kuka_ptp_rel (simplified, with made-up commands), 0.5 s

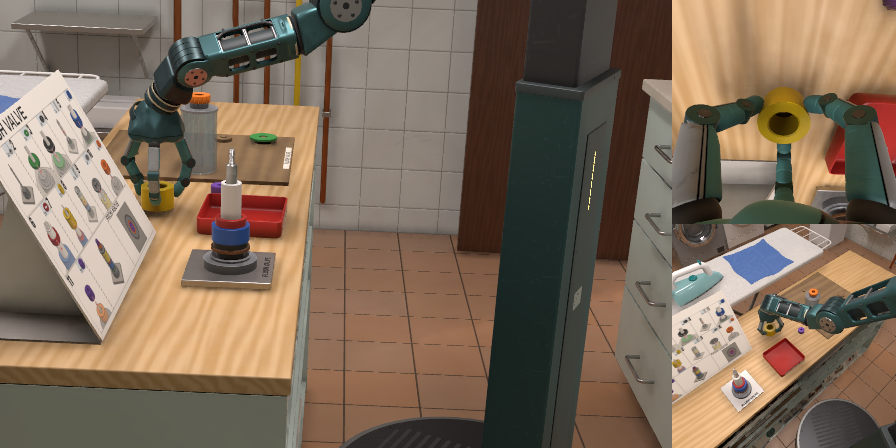R joints -40 32 43 -34 -48 -123, 496 294 37, -1 0 -100, -100 -1 1, 50, tips 0 -33 152, 29 17 152, -29 17 152. Torso joints 786. Base. Camera -610 1795 618, 43 -84 -32, -88 -46 4

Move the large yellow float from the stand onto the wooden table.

PTP_REL {A1 -0.01, A2 0.92, A3 -3.27, A4 -1.25, A5 1.91, A6 1.84}
GRIP(48.6)
SET_thumb({thumb_x 0.0, thumb_y -6.7, thumb_z 1.9})
SET_index({index_x 9.3, index_y 5.6, index_z 3.1})
SET_middle({middle_x -9.6, middle_y 5.5, middle_z 3.6})
